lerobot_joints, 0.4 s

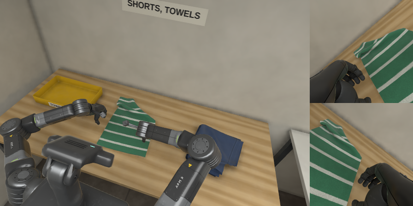R joints 121 19 -121 103 68 -57 94, 532 -26 115, 0 5 -100, 100 2 0, 39, tips 15 20 125, 21 74 125, 4 74 125, -13 75 122, -27 76 109. L joints 76 57 -63 113 53 -80 53, 529 254 134, 4 0 -100, -100 -2 -4, 40, tips 15 -19 125, 21 -74 125, 4 -74 125, -13 -74 122, -28 -77 109. Torso joints 234. Base. Camera -97 -243 1010, 70 21 -69, 35 -93 8
{"right_j1.pos": 120.6, "right_j2.pos": 18.8, "right_j3.pos": -121.1, "right_j4.pos": 103.0, "right_j5.pos": 68.2, "right_j6.pos": -56.6, "right_j7.pos": 94.2, "right_grip.pos": 40, "right_thumb_x.pos": 14.8, "right_thumb_y.pos": 20.0, "right_thumb_z.pos": 124.7, "right_index_x.pos": 21.1, "right_index_y.pos": 73.9, "right_index_z.pos": 125.4, "right_middle_x.pos": 3.9, "right_middle_y.pos": 73.8, "right_middle_z.pos": 125.4, "right_ring_x.pos": -12.9, "right_ring_y.pos": 75.1, "right_ring_z.pos": 121.9, "right_little_x.pos": -27.0, "right_little_y.pos": 76.1, "right_little_z.pos": 109.4, "left_j1.pos": 76.2, "left_j2.pos": 57.1, "left_j3.pos": -63.0, "left_j4.pos": 113.4, "left_j5.pos": 52.9, "left_j6.pos": -80.0, "left_j7.pos": 53.3, "left_grip.pos": 41, "left_thumb_x.pos": 14.7, "left_thumb_y.pos": -19.2, "left_thumb_z.pos": 124.8, "left_index_x.pos": 21.4, "left_index_y.pos": -73.7, "left_index_z.pos": 125.5, "left_middle_x.pos": 4.0, "left_middle_y.pos": -73.8, "left_middle_z.pos": 125.2, "left_ring_x.pos": -12.9, "left_ring_y.pos": -74.4, "left_ring_z.pos": 121.7, "left_little_x.pos": -27.6, "left_little_y.pos": -76.6, "left_little_z.pos": 109.3, "t1.pos": 234.2, "forward.pos": 0.0, "left.pos": 0.0, "turn_left.pos": 0.0}

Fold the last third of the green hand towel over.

{"right_j1.pos": 120.6, "right_j2.pos": 16.8, "right_j3.pos": -121.4, "right_j4.pos": 106.5, "right_j5.pos": 66.5, "right_j6.pos": -59.1, "right_j7.pos": 98.5, "right_grip.pos": 41, "right_thumb_x.pos": 14.7, "right_thumb_y.pos": 19.8, "right_thumb_z.pos": 124.7, "right_index_x.pos": 21.1, "right_index_y.pos": 73.7, "right_index_z.pos": 125.4, "right_middle_x.pos": 4.0, "right_middle_y.pos": 73.9, "right_middle_z.pos": 125.4, "right_ring_x.pos": -12.8, "right_ring_y.pos": 75.1, "right_ring_z.pos": 121.9, "right_little_x.pos": -27.0, "right_little_y.pos": 76.3, "right_little_z.pos": 109.4, "left_j1.pos": 73.5, "left_j2.pos": 59.3, "left_j3.pos": -63.4, "left_j4.pos": 118.5, "left_j5.pos": 52.2, "left_j6.pos": -80.7, "left_j7.pos": 56.6, "left_grip.pos": 41, "left_thumb_x.pos": 14.7, "left_thumb_y.pos": -19.0, "left_thumb_z.pos": 124.8, "left_index_x.pos": 21.4, "left_index_y.pos": -73.8, "left_index_z.pos": 125.4, "left_middle_x.pos": 4.0, "left_middle_y.pos": -73.9, "left_middle_z.pos": 125.2, "left_ring_x.pos": -12.8, "left_ring_y.pos": -74.5, "left_ring_z.pos": 121.6, "left_little_x.pos": -27.5, "left_little_y.pos": -77.1, "left_little_z.pos": 109.3, "t1.pos": 233.9, "forward.pos": 0.1, "left.pos": 0.2, "turn_left.pos": 0.0}
